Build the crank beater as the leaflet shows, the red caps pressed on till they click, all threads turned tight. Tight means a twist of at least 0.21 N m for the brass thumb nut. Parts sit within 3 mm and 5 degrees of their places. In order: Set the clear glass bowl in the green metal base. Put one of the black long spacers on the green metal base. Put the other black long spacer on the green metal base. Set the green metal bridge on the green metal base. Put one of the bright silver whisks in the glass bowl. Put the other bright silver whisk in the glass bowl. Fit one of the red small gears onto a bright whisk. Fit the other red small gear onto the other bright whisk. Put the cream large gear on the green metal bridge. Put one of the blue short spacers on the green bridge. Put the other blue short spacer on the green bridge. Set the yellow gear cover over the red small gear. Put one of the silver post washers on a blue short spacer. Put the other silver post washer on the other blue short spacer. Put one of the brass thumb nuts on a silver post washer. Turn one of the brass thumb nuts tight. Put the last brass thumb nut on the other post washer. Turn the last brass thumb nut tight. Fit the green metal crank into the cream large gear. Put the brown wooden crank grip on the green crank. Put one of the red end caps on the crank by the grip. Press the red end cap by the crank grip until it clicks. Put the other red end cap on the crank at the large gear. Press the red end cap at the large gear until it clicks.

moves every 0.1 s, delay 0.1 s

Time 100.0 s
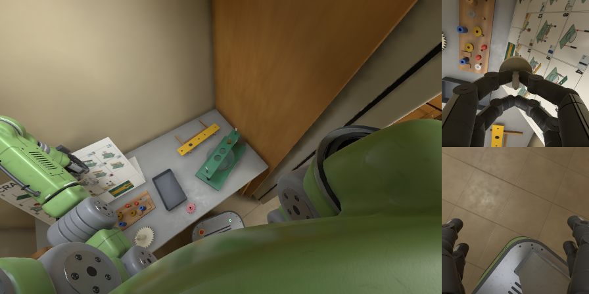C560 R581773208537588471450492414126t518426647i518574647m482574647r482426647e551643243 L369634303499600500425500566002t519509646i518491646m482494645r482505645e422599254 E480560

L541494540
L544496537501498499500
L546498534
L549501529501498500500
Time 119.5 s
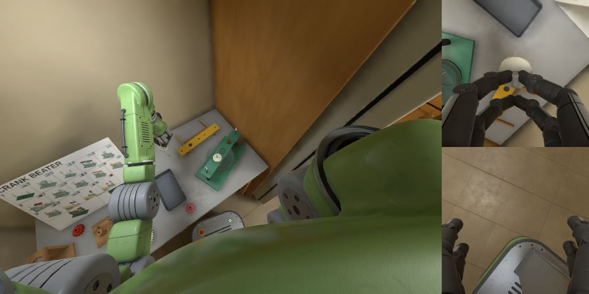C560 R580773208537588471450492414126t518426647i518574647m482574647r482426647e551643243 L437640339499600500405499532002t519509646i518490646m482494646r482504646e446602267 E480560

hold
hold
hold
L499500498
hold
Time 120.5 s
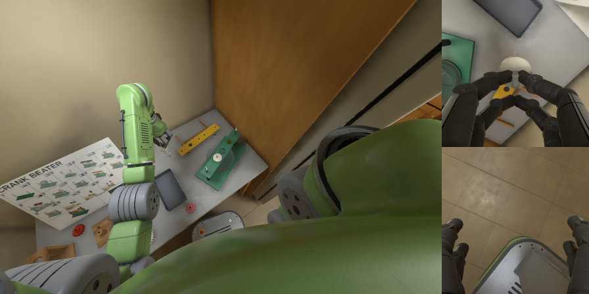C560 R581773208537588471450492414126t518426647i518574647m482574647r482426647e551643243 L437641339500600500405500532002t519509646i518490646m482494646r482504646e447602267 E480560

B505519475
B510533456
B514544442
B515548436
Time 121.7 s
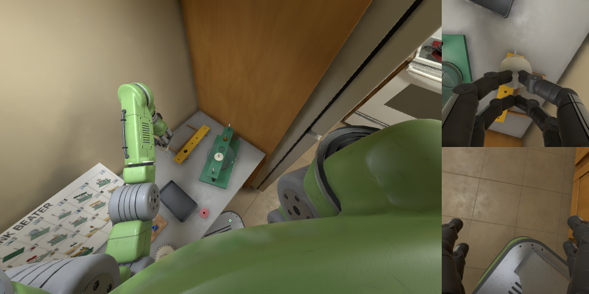C560 R581773208537588471450492413126t518426647i518574647m482574647r482426647e551643243 L438640339500600500405500532002t519509646i518490646m482494646r482504646e447602266 E480560

hold
hold
hold
hold
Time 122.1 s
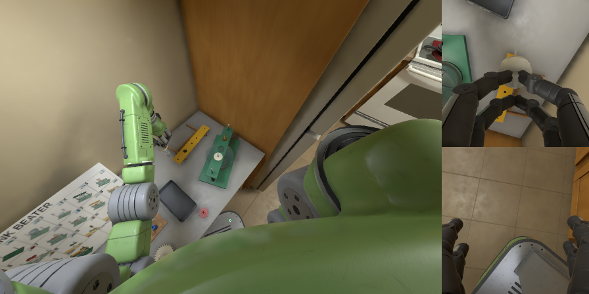C560 R581773208537588471450492414126t518426647i518574647m482574647r482426647e552643243 L437640339500600500405500531002t519509646i518490646m482494646r482504646e447602267 E480560

hold
hold
L514497501500499500500
L528496503500497500500
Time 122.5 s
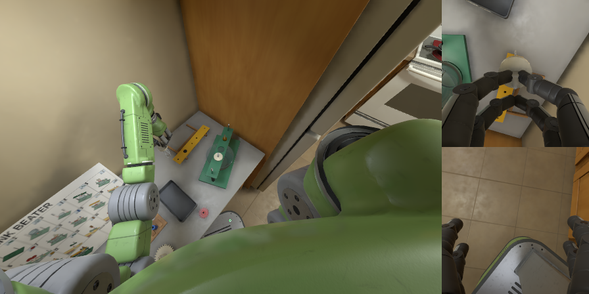C560 R580773208537588471450492414126t518426647i518574647m482574647r482426647e551643243 L437640339500600500405500531002t519509646i518490646m482494646r482504646e446602267 E480560

L542494506500496500500e515495504
L550493507500496500500e517493506
L554492508501496500500e519491508
L555492507501496500500e520491509
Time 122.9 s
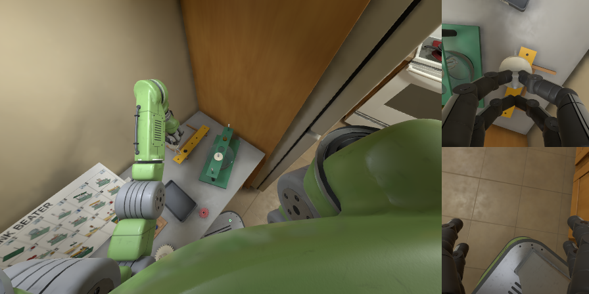C560 R581773208537588471450492414126t518426647i518574647m482574647r482426647e552643243 L452638341499600500404500527002t519509646i518490646m482494646r482504646e452600269 E480560

L554491507501495499500e520489510
L553492507500495499500e521487511
L553492508500495499500e522487512
L553493508501496499500e523491514
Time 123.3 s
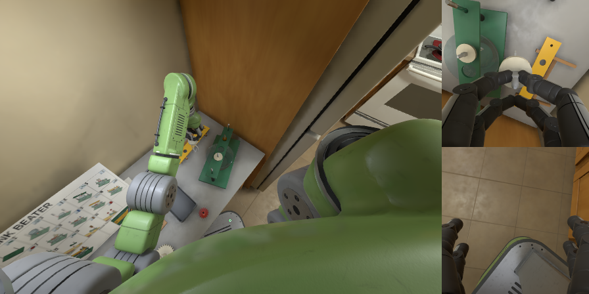C560 R580773208537588471450492414126t518426647i518574647m482574647r482426647e551643243 L474635345499600500402499520002t519509646i518490646m482494646r482504646e460596273 E480560

L553494507501496499500
L549497506501496499500
L539504505501496499500
L527511503
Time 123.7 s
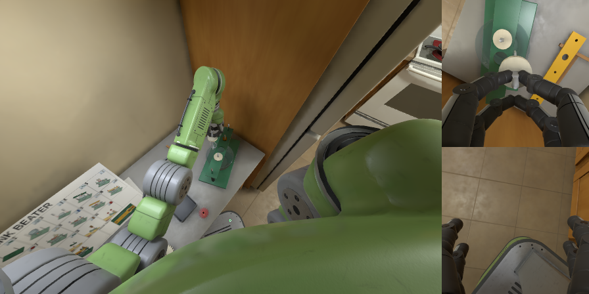C560 R580773208537588471450492414126t518426647i518574647m482574647r482426647e551643243 L496633348499600500401499514002t519509646i518490646m482494646r482504646e470593278 E480560

L513509501
hold
hold
hold
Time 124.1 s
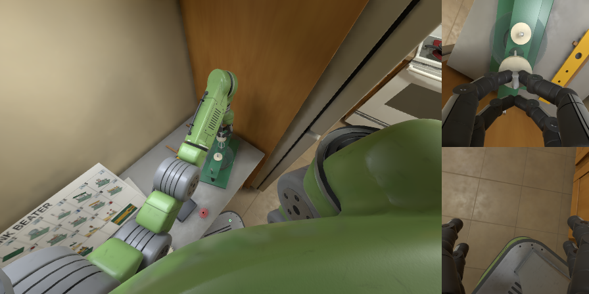C560 R580773208537588471450492414126t518426647i518574647m482574647r482426647e551643243 L503636349500600501401500512002t519509646i518490646m482494646r482504646e474595280 E480560

L499500499
hold
L499503499500499500500
L498507499499499501500
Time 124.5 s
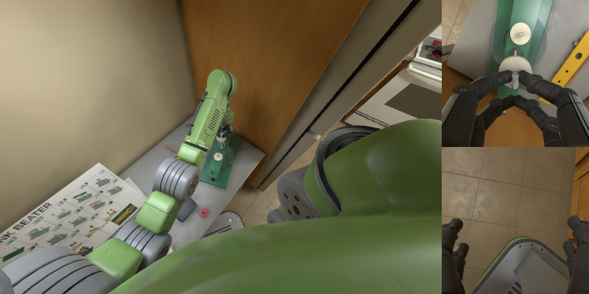C560 R580773208537588471450492414126t518426647i518574647m482574647r482426647e551643243 L503637349500600501401500512002t519509646i518490646m482494646r482504646e474595280 E480560

L498513499
L499515500
L499518499
L499518499
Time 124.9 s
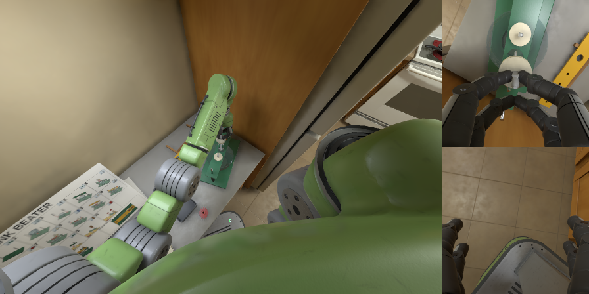C560 R580773208537588471450492414126t518426647i518574647m482574647r482426647e551643243 L503641349499600500401499512002t519509646i518490646m482494646r482504646e474597281 E480560

L499514498
L499506499
hold
L499499499
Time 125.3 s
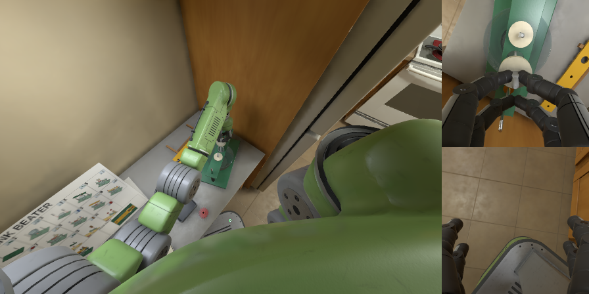C560 R580773208537588471450492414126t518426647i518574647m482574647r482426647e551643243 L503647349499600500401499512002t519509646i518490646m482494646r482504646e474601280 E480560

hold
L499506499
L499519499
L499530499
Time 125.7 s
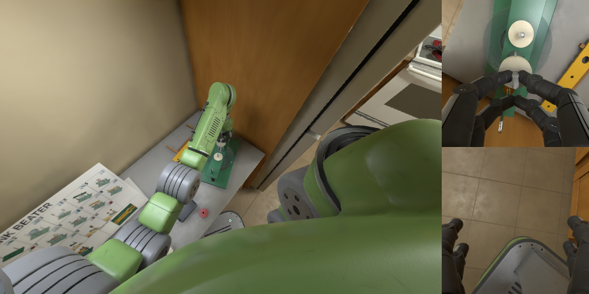C560 R580773208537588471450492414126t518426647i518574647m482574647r482426647e551643243 L503649349499600500401499512002t519509646i518490646m482494646r482504646e474602280 E480560

L499535499
L499531499
L499523498501500499500
L499512498
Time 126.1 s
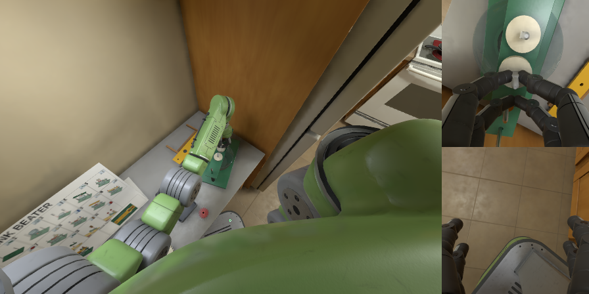C560 R580773208537588471450492414126t518426647i518574647m482574647r482426647e551643243 L503662349499600500401499512002t519509646i518490646m482494646r482504646e473608279 E480560

L499504498
L499500499
hold
hold
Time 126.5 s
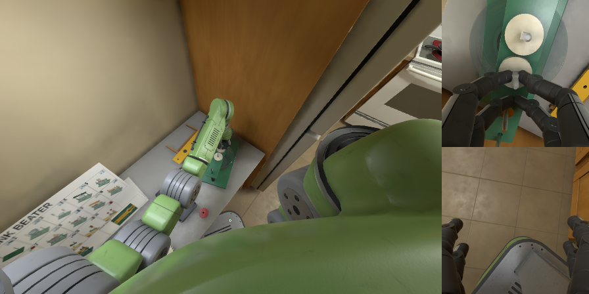C560 R580773208537588471450492414126t518426647i518574647m482574647r482426647e551643243 L503664349500600501401500512002t519509646i518490646m482494646r482504646e473610278 E480560

hold
Lt500488495i500517493m500515492r500484492
Lt500496499i500506498m500505498r500494498
Lt500501500i500499500m500499500r500501500
Lm500499500r500501500
Lt500502499i500499499m500499499r500502499
Lt500502499i500498499m500498499r500502499
Lt500506500i500494500m500494500r500507500
Lt500506501i500493501m500492501r500510501
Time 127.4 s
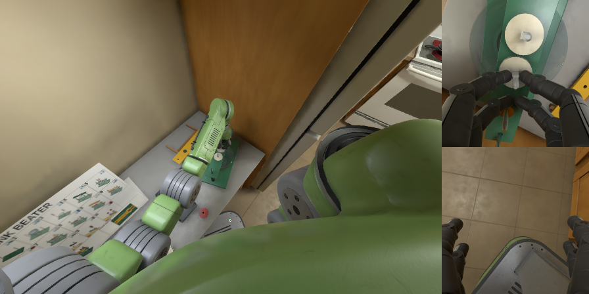C560 R580773208537588471450492414126t518426647i518574647m482574647r482426647e551643243 L503664349500600501401500512009t519512646i518487646m482491645r482508645e473610278 E480560

Li500496501m500493501r500509501
hold
L499498499t500501500m500497500
L499488498i500499500
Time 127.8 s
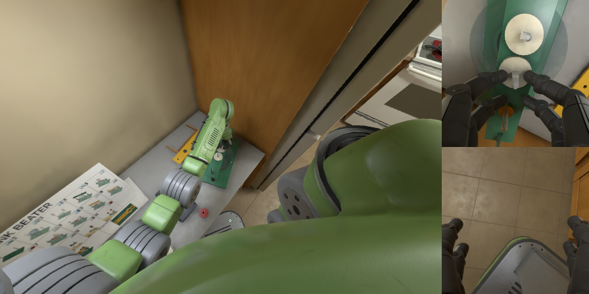C560 R580773208537588471450492414126t518426647i518574647m482574647r482426647e551643243 L503664349500600501401500512019t519517647i518482647m482483646r482517646e473610278 E480560

L498477496
L495470490
L492471481
L487477470
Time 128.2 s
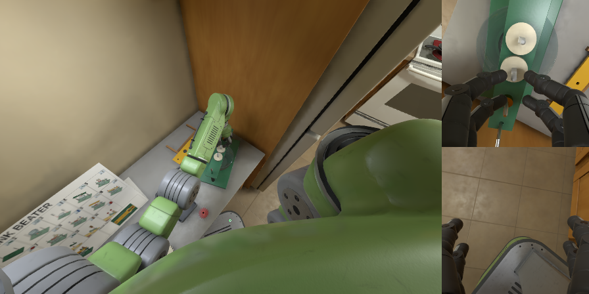C560 R580773208537588470450492414126t518426647i518574647m482574647r482426647e551643243 L502655347500600501401500512020t519518647i518482647m482482646r482518647e472608277 E480560

L484483461e487497468
L481486456
L481487456
L484490462
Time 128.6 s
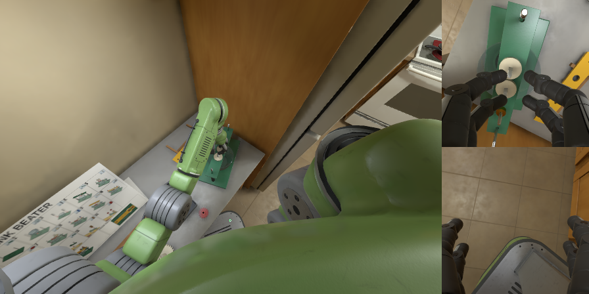C560 R580773208537588471450492414126t518426647i518574647m482574647r482426647e551643243 L495648332500600502401500512020t519518647i518482647m482482646r482518647e467607265 E480560

L487493470
L493496483
hold
hold
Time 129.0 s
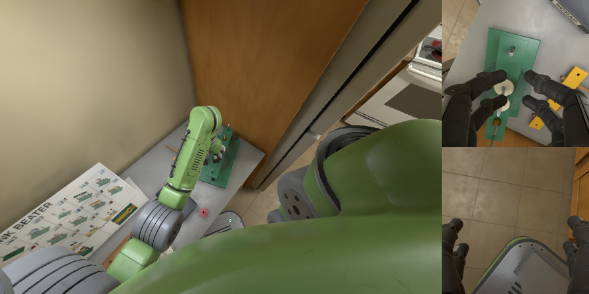C560 R580773208537588471450492414126t518426647i518574647m482574647r482426647e551643243 L491645322500600502401500512020t519518647i518482647m482482646r482518647e462607254 E480560

hold
L499500499
hold
B499496500
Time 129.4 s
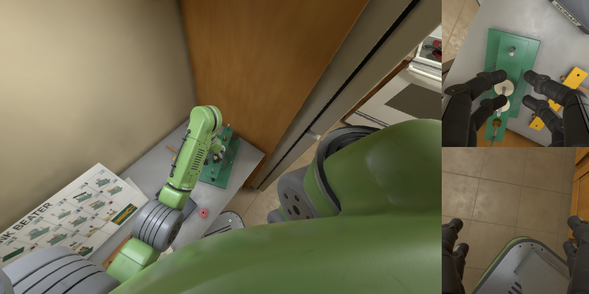C560 R580773208537588471450492414126t518426647i518574647m482574647r482426647e551643243 L491645321500600501401500512020t519518647i518482647m482482646r482518647e462607254 E480560

B495486501
B491474502
B489469502
B492475501
